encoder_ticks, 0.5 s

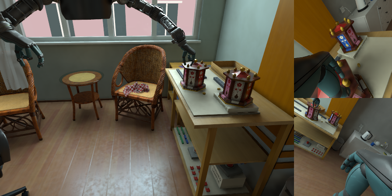R joints 36 49 -22 87 82 -80 -46, 571 -339 1145, 0 0 -100, 50 87 0, 63, tips 15 8 124, 23 86 125, 6 86 126, -10 40 66. L joints -28 66 7 99 31 -51 62, 429 596 985, -1 0 -100, -77 -64 0, 15, tips 15 -26 124, 15 -68 125, 7 -44 74, -10 -41 66. Torso joints 552. Base. Camera 1456 -206 1375, -80 37 -47, 42 91 0
2452,2606,1794,3034,2981,1136,1521,63,15,8,124,23,86,125,6,86,126,-10,40,66,1732,2800,2131,3177,2397,1473,2756,15,15,-26,124,15,-68,125,7,-44,74,-10,-41,66,552,0,0,2048

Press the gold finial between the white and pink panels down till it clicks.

2451,2605,1794,3034,2982,1136,1520,63,15,8,124,23,86,125,6,86,126,-10,40,66,1741,2796,2122,3172,2393,1476,2756,9,15,-30,124,15,-63,125,7,-44,74,-10,-40,65,552,0,0,2048
